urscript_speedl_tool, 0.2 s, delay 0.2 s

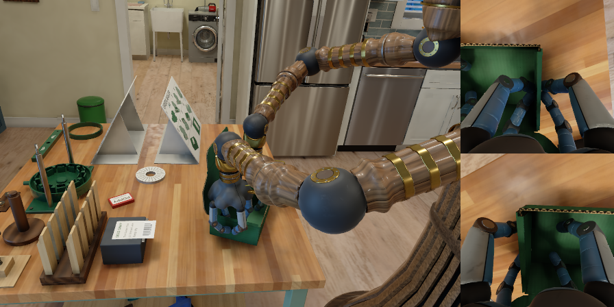R 110 721 1013, 2 100 3, -86 3 -50, 87, tips 0 -54 179, 59 8 181, 1 52 180, -53 1 179. L 42 704 817, 9 100 -2, 48 -6 -88, 14, tips 0 20 172, 16 -1 170, 4 -14 170, -16 4 170. Base. Camera 748, 2 48 88, 100 -5 0

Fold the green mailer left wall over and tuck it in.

speedl(in_tool([0.011, -0.025, -0.172, 0.00, 0.00, 0.00]), a=5) # right
rq_move(139) # right
set_thumb([0.000, 0.000, 0.000]) # right
set_index([-0.015, -0.019, -0.011]) # right
set_middle([0.000, 0.000, 0.000]) # right
set_ring([0.000, 0.000, 0.000]) # right
speedl(in_tool([0.002, 0.003, -0.002, 0.00, 0.00, 0.00]), a=5) # left
rq_move(255) # left
set_thumb([0.000, 0.000, 0.000]) # left
set_index([0.000, 0.005, 0.000]) # left
set_middle([-0.006, -0.001, 0.001]) # left
set_ring([-0.004, -0.010, 0.001]) # left
set_base([0.000, 0.000, 0.00])
